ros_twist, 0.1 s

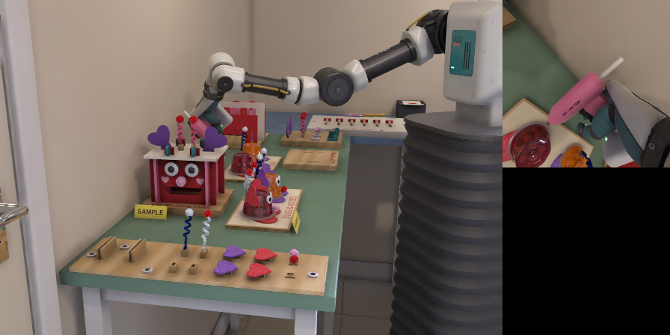R 631 -375 90, -36 -10 -93, 84 -47 -28, 0, tips 11 18 123, 20 32 96, 5 34 97, -8 24 74, -18 26 85. Base. Camera 1005 1120 434, -31 -91 -27, -95 32 0

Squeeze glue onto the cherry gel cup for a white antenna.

twist: {linear: {x: -0.036, y: 0.018, z: -0.017}, angular: {x: 0.00, y: -0.04, z: 0.03}}
gripper: {position: 0.000}
thumb: {thumb_x: 0.000, thumb_y: 0.000, thumb_z: 0.000}
index: {index_x: 0.000, index_y: -0.010, index_z: -0.001}
middle: {middle_x: 0.000, middle_y: 0.000, middle_z: 0.000}
ring: {ring_x: 0.000, ring_y: 0.000, ring_z: 0.000}
little: {little_x: 0.000, little_y: 0.000, little_z: 0.000}
cmd_vel: {linear: {x: 0.000, y: 0.000}, angular: {z: 0.00}}
